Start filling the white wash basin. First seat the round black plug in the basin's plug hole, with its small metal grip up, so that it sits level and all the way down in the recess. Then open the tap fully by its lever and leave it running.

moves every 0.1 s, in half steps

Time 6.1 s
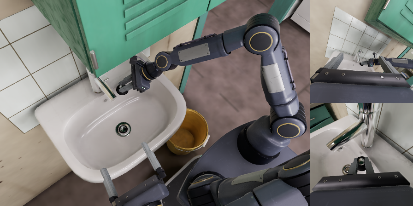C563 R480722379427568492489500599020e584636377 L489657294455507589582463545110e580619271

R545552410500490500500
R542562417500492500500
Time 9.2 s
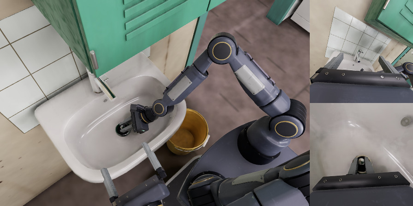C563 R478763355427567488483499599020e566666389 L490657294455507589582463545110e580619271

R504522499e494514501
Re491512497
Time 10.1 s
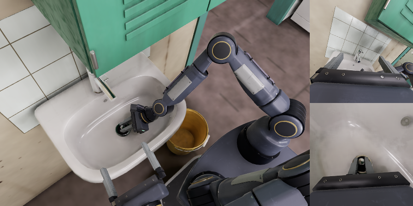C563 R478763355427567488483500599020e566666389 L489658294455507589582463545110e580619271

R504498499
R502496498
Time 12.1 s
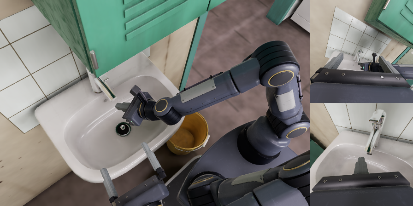C563 R478706354430560538547499588000e582627344 L489657294455507589582463545110e580619271

R481416535501534504500
R475440548501528504500
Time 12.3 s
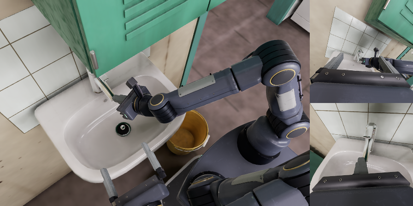C563 R476700357433560544555499584000e583627345 L489657294455507589582463545110e580619271

R471464551503522504500
R473482549503518504500
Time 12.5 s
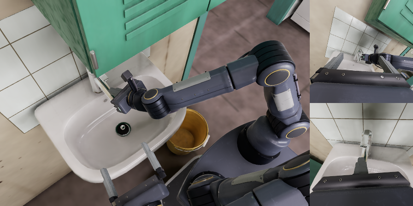C563 R472695364437558551563499578000e580628345 L489657294455507589582463545110e580619271

R476492540501514504500
R484498527500510502500
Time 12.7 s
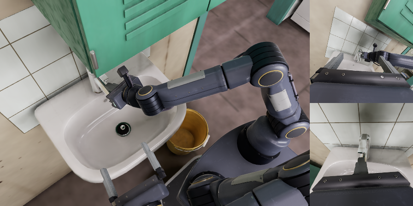C563 R469695368439558554566500575000e578630346 L489657294455507589582463545110e580619271

R491500518500506502500
R495500509
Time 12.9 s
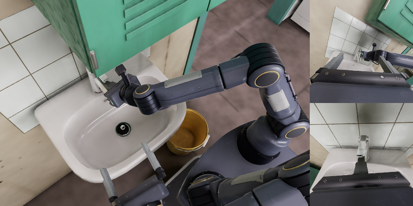C563 R468695369440557555568500574000e576631346 L489657294455507589582463545110e580619271

hold
hold
hold
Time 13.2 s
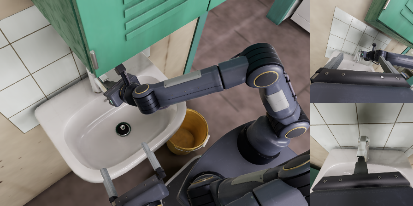C563 R468695369439557555568500574000e576632346 L489657294455507589582463545110e580619271

R500492502
R497484505
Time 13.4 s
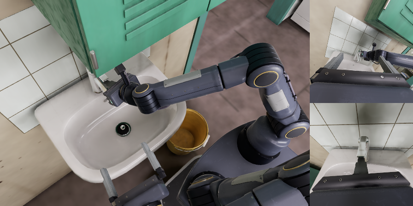C563 R468694369439557555567500574000e576632346 L489657294455507589582463545110e580619271

R495474509
R494468511
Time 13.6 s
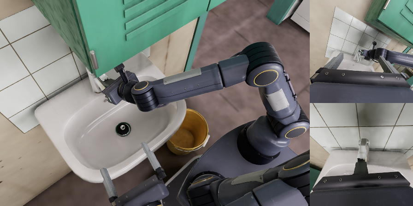C563 R467692370439557555567500574000e576632347 L489657294455507589582463545110e580619271

R494466513
R492470515e500502502
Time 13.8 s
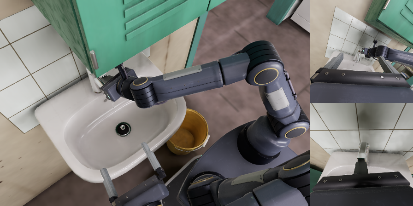C563 R466689371440557555567500574000e576632348 L489657294455507589582463545110e580619271

R492472515
R494478513
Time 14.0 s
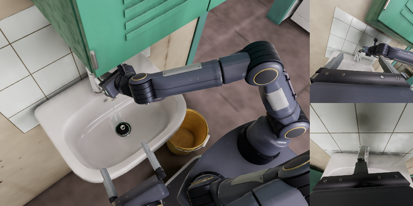C563 R465686373439557555567500574000e576632348 L489657294455507589582463545110e580619271

R495484509
R497488507
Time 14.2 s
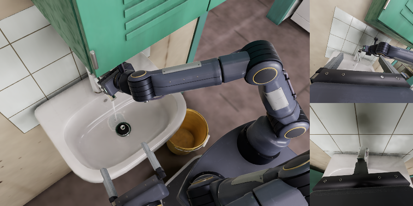C563 R465685374440558555567500574000e576632349 L489657294455507589582463545110e580619271

hold
hold
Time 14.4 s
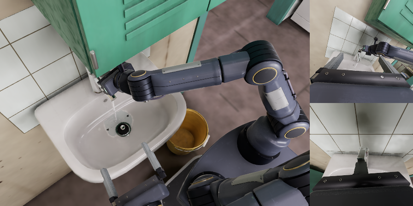C563 R465685374440558555568500574000e576632349 L490657294455507589582463545110e580619271

R504490499
R511488492502500502540
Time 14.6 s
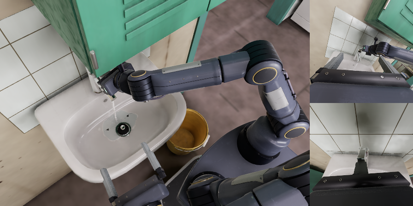C563 R465685374440558555567500574000e576632349 L489657294455507589582463545110e580619271

R527486478502500502540
R545484461500500502540
